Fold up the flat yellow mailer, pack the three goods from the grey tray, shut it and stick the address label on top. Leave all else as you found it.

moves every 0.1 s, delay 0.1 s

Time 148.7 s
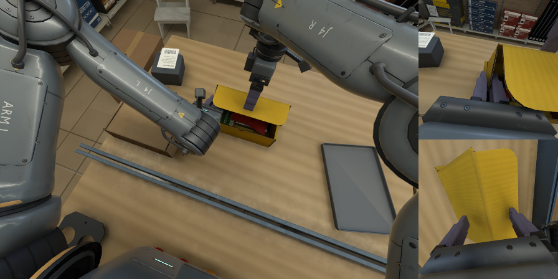C568 R532604326491597478467476409090e549526263 L505621337532544584593501464020e442536309

hold
L499499497
L492491482495500502500e507475488
R500501500 L482483470490500504516e500451477
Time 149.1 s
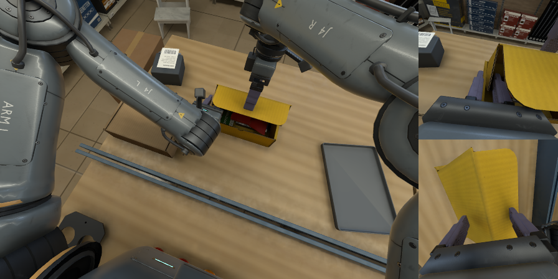C568 R532604326491597478467476409090e549526263 L505620336532544584593501464024e442536309

L467483476485498505500e460457481
L456488488480496506500e421477488
L455491496475491504500e416491488
R499501500500500500492 L459494498472484501500e433497486
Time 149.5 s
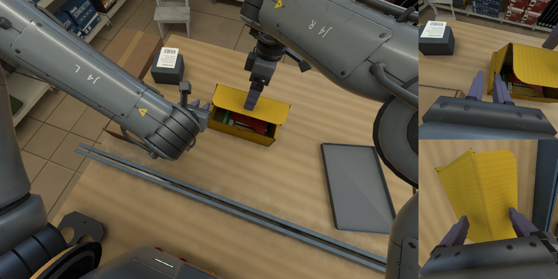C568 R532604326491597478467476409090e549526263 L492614327525563573594500467024e426520302

R499509495499500500500 L461495497471480500500
R498519489499500500486 L462494497471479500500
R497521489505500498500 L463494497472478500500
R499516494514500495478 L464493497472478501500
